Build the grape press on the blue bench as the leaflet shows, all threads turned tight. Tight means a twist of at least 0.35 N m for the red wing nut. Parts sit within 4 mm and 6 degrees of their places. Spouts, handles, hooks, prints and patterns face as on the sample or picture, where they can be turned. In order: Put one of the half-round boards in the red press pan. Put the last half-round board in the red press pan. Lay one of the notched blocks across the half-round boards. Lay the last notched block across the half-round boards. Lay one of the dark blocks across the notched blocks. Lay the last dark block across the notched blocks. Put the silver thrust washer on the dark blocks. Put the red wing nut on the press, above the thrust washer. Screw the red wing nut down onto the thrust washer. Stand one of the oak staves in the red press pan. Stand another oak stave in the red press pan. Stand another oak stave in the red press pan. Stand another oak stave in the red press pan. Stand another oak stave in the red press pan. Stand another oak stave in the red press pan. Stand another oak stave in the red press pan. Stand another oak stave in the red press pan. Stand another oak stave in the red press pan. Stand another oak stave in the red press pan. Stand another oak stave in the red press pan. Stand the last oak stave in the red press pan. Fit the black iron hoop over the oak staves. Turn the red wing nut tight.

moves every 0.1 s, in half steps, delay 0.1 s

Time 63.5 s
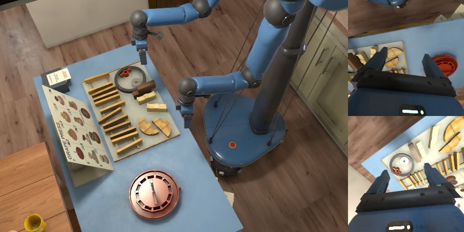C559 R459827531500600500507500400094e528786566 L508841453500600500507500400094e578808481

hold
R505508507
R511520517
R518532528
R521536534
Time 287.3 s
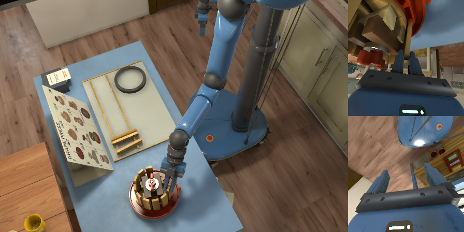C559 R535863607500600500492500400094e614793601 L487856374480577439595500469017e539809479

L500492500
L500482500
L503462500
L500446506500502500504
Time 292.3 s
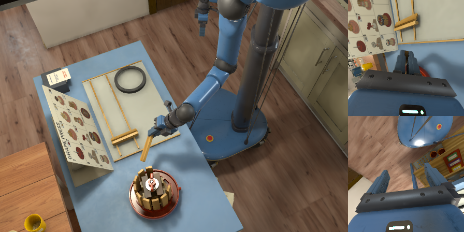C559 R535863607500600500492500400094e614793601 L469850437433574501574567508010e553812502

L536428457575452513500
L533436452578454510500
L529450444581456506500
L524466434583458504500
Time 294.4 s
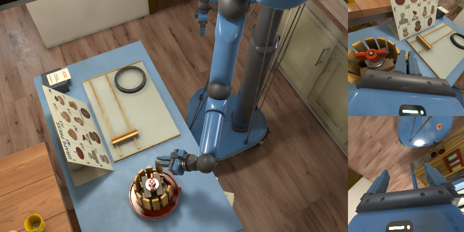C559 R535863607500600500492500400094e614793601 L476845401418550527532500595010e542804462

L494522482
L498526490
L500528497
L500528497
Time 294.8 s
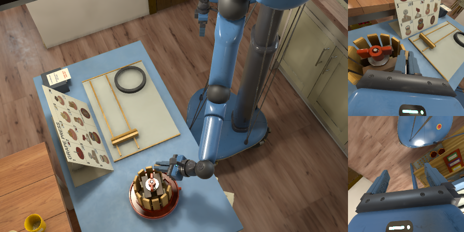C559 R535863607500600500492500400094e614793601 L475850397418550527532500595010e541802457

L499522502
L500514500
L500508500
hold
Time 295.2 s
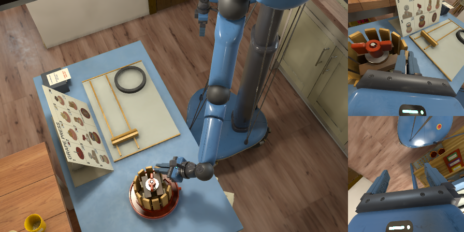C559 R535863607500600500492500400094e614793601 L475854397418550527531500595010e540801456

hold
L499500502498500499510
L500500500501500498507
L500500500
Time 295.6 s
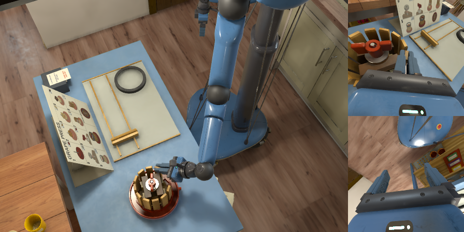C559 R535863607500600500492500400094e614793601 L475854397418550527531500595010e540801456

L500500500500500500500
hold
hold
hold
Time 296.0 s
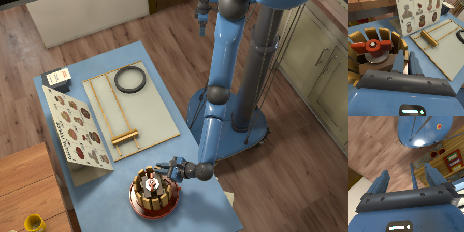C559 R535863607500600500492500400094e614793601 L475854397418550527531500595017e540801456

hold
hold
hold
L500490500
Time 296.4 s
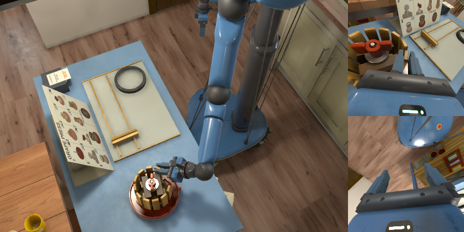C559 R535863607500600500492500400094e614793601 L475854397418550527531500595017e540801456

L500476500
L497448500497500500500
L489424504489502501519
L472420515463510500500
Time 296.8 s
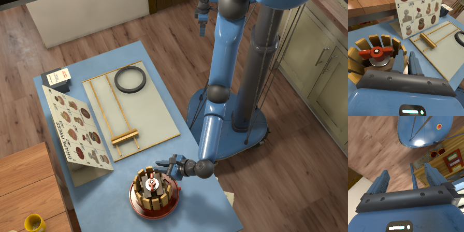C559 R535863607500600500492500400094e614793601 L474846397418551526531502595017e541802458

L456432531436518498500
L449464548421526494500
L446496562417530490500
L448518568418532489500
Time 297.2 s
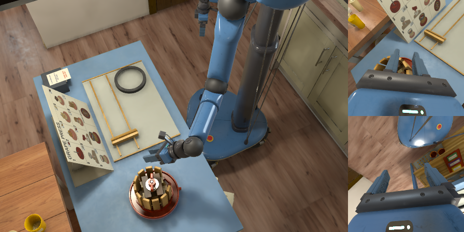C559 R535863607500600500492500400094e614793601 L465835405423563511546543577036e540807470

L451528574419534484500
L455534575423534480500
L457540576427536475500
L457544579431538471500
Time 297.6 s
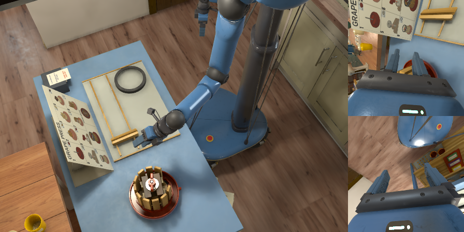C559 R535863607500600500492500400094e614793601 L454842421432572488568568526036e543811488

L457546579433538467500
L460548576436538462500
L461550574438540459500
L462550573442542454500
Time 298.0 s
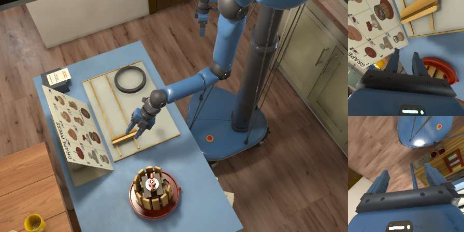C559 R535863607500600500492500400094e614793601 L445852438446578468584547473036e547812496

L462552570444542448500
L464552564447542445500
L465554557451542440500
L467554545455542436500
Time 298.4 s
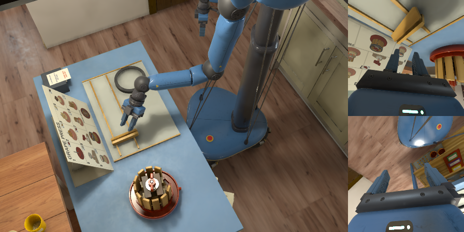C559 R535863607500600500492500400094e614793601 L437864453464578449577493436036e539811496

L469552531459540437500
L474548512468534445500
L478544495477526452500
L486532486489516470500
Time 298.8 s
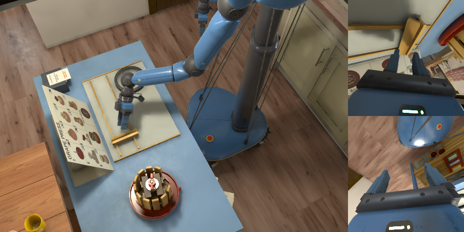C559 R535863607500600500492500400094e614793601 L430875459482573434543446428036e519806497

L493522484496506486500
L499514489500502494500
L500506494
L500502497
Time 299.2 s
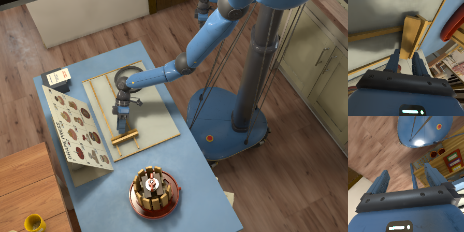C559 R535863607500600500492500400094e614793601 L429879456486572432533439428036e509802497

hold
hold
L501504498
L503510497
L502514494
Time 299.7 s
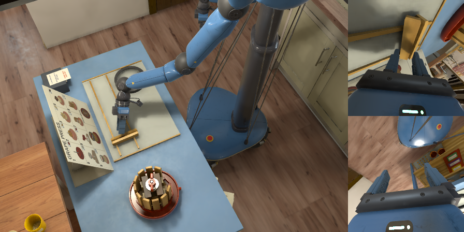C559 R535863607500600500492500400094e614793601 L429880455486572432533439428036e508802497

L504516493
L502512494
L501508496
L500504497
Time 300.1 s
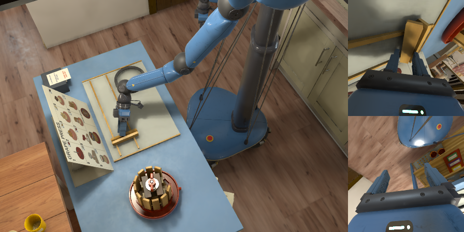C559 R535863607500600500492500400094e614793601 L429883454486572432533439428036e507801496

L499504502
L498502506
L496500507500500500500
L495498509
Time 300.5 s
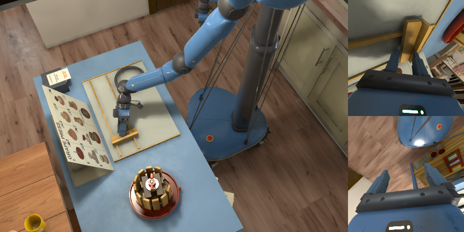C559 R535863607500600500492500400094e614793601 L429884455486572432533439428036e505800496

L494496513
L494494513
L495494512
L495496512
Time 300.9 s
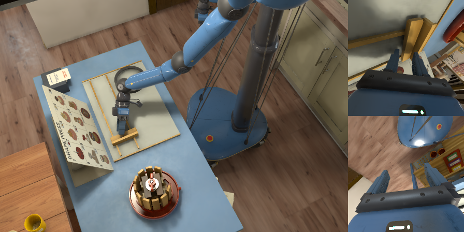C559 R535863607500600500492500400094e614793601 L428883457486572432533439428036e504800497

L494496510
L496496507
L498498506
L499496504
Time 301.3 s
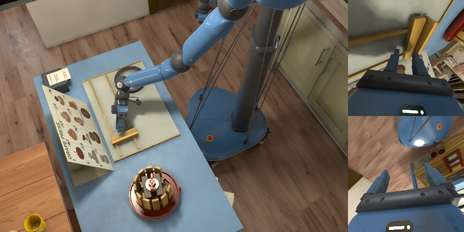C559 R535863607500600500492500400094e614793601 L427882459486572432533439428036e504799498

L499488502
L500480500
L500476500
L502480501
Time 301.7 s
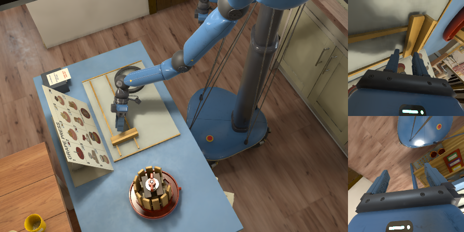C559 R535863607500600500492500400094e614793601 L426880460486572432533439428036e505800498

L500488500
L500494500
hold
hold
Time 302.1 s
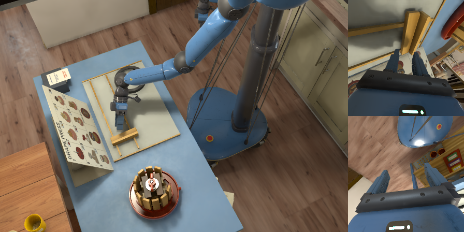C559 R535863607500600500492500400094e614793601 L426877460486572432533439428036e507801498

hold
L503498497502500504500
L508496496506502508500
L519490493513504516500
L532484487521506528485
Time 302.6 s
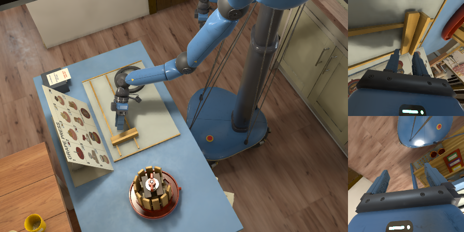C559 R535863607500600500492500400094e614793601 L427877459484573434534441427036e511803498

L547480482529506537500
L556474479536506541500
L556474479539508541500
L547482485536508538500
